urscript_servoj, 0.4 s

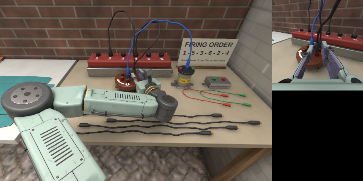R joints -56 103 95 139 -15 -104 73, 760 30 963, 91 41 -10, 41 -91 3, 24. Torso joints 569. Base. Camera 241 5 1308, 76 4 -64, 6 -100 0
servoj([-0.9783, 1.8017, 1.6568, 2.4217, -0.2564, -1.8144, 1.2801])
rq_move(204)
set_torso([0.569])
set_base([0.000, 0.000, 0.0000])

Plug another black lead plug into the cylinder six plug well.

servoj([-0.8582, 1.7894, 1.3331, 2.3708, -0.8412, -1.8937, 1.0544])
